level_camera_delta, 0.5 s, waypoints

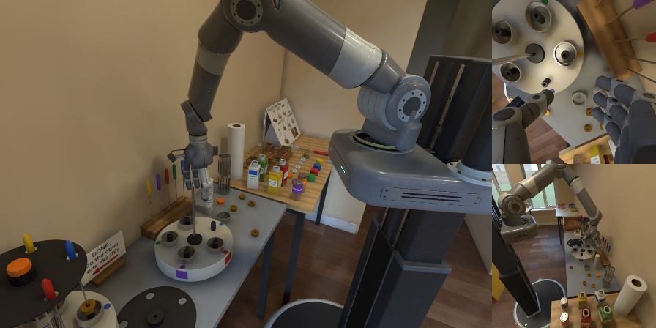R -135 495 806, 2 100 -1, -44 2 90, 66, tips 0 -46 176, 30 44 178, 0 43 178, -30 44 178. Base. Camera 677, 2 44 90, 100 -5 0

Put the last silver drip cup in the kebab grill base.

R539479532500583505499t500501500i500500500m500500500r500500500
